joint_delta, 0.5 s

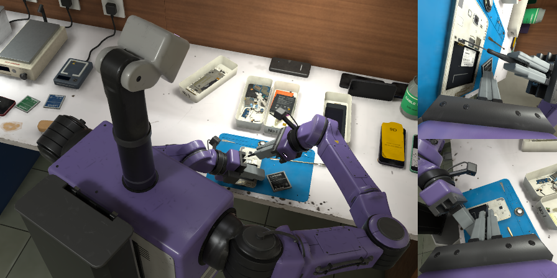R joints 71 44 99 97 95 71 -81, 482 -34 76, -16 69 -71, 98 22 0, 7. L joints 17 31 125 123 1 52 91, 442 -57 33, 57 -67 -47, 23 -42 88, 0. Torso joints 612. Base. Camera -346 -445 1165, 54 39 -75, 58 -81 0

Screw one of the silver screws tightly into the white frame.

R500500500500500500500493 B500500500
